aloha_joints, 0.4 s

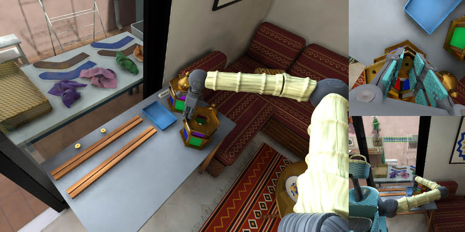R joints 104 72 63 108 -90 -76 7, 662 -466 192, 0 0 -100, 48 -88 0, 22. Torso joints 762. Base. Camera 278 83 948, 42 -48 -77, -63 -76 13
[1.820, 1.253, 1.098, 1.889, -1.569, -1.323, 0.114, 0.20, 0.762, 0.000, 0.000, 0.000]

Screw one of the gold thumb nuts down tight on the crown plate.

[1.810, 1.255, 1.111, 1.890, -1.571, -1.327, 0.935, 0.17, 0.761, 0.000, 0.000, 0.000]
